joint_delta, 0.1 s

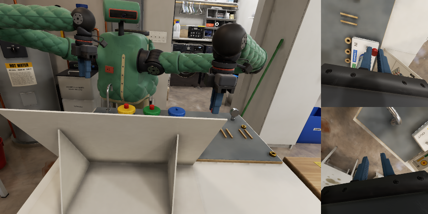R joints 112 26 -85 124 -72 94 -60, 520 51 1111, 11 -4 -99, 35 94 0, 30. L joints -37 98 54 111 101 -103 -47, 606 588 1084, 0 1 -100, 96 26 1, 15. Torso joints 558. Base. Camera 1135 521 1314, -88 -19 -43, -24 97 6

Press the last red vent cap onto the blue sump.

L501539491530534531557485 B500500500
